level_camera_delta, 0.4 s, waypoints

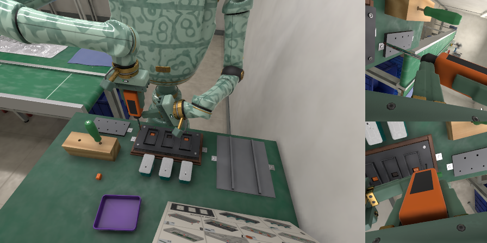R -142 398 411, 0 100 -1, -99 0 14, 42. L -110 450 406, -92 37 14, -37 -93 4, 0. Base. Camera 636, 4 76 64, 100 -5 0

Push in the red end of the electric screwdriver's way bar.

R500499500500500499490 L541501490500501498500 B500500500
